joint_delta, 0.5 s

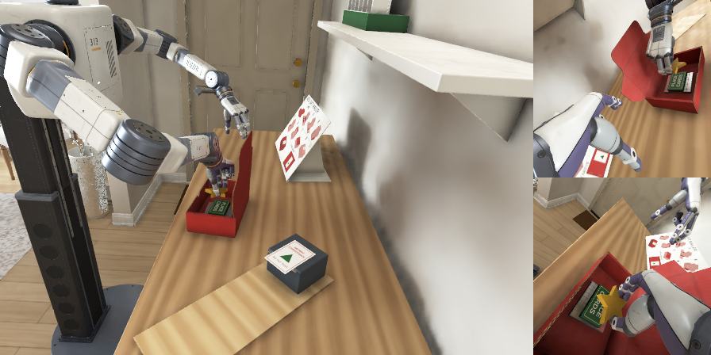R joints 65 30 -101 104 51 -36 1, 441 18 926, 17 -2 -99, 12 99 0, 35, tips 15 18 124, 23 68 125, 6 69 124, -10 43 56, -22 42 51. L joints 38 79 -62 116 84 -28 -21, 468 277 1025, 15 -10 -98, -65 74 -17, 96, tips 15 12 122, 23 -106 124, 6 -107 126, -10 -40 66, -21 -39 60. Torso joints 856. Camera 574 -954 1485, 2 89 -46, 100 1 6

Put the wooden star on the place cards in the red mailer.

R499488503493498497504485t500513498i500495499m500492497r500500500l500500500 L500500500498506501494499t500500500i500500500m500500500r500500500l500500499
